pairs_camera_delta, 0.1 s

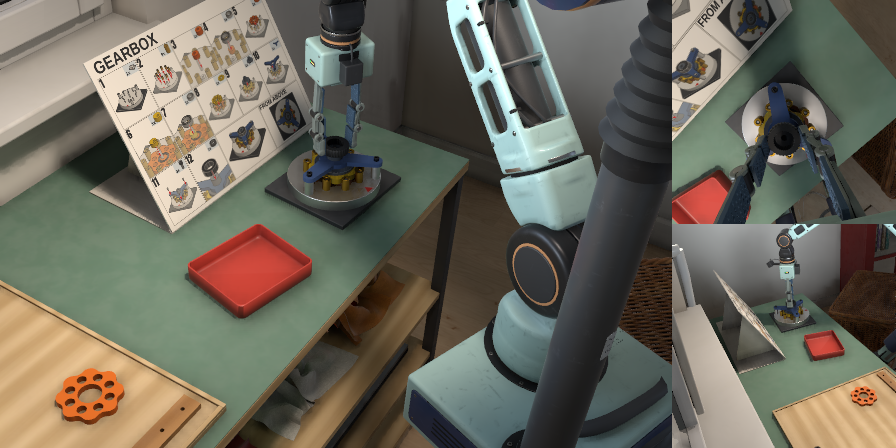R -1 -147 1439, -4 78 63, 89 -26 38, 47. Base. Camera 903, 4 -77 -63

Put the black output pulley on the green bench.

position x=+0 y=-5 z=-5 rotation rx=-0.1 ry=+0.0 rz=-0.1 grip=-10 | base forward=+0 left=+0 turn_left=+0.0
